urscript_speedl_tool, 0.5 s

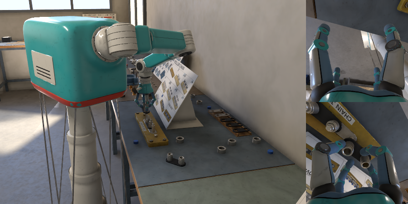R -42 512 1360, 0 100 -1, -20 1 98, 67, tips 0 -39 123, 18 0 118, 0 41 123, -18 0 118. L -235 455 1505, -1 100 -1, 95 1 -30, 126, tips 0 73 123, 73 0 123, 0 -73 123, -73 0 123. Base. Camera 597, 0 34 94, 100 1 0

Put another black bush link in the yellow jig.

speedl(in_tool([-0.001, -0.001, 0.066, 0.00, 0.00, 0.00]), a=5) # right
rq_move(148) # right
set_thumb([0.000, 0.000, 0.000]) # right
set_index([0.000, 0.000, 0.000]) # right
set_middle([0.000, 0.000, 0.000]) # right
set_ring([0.000, 0.000, 0.000]) # right
speedl(in_tool([0.000, 0.000, 0.000, 0.00, 0.00, 0.00]), a=5) # left
rq_move(0) # left
set_thumb([0.000, 0.000, 0.000]) # left
set_index([0.000, 0.000, 0.000]) # left
set_middle([0.000, 0.000, 0.000]) # left
set_ring([0.000, 0.000, 0.000]) # left
set_base([0.000, 0.000, 0.000])
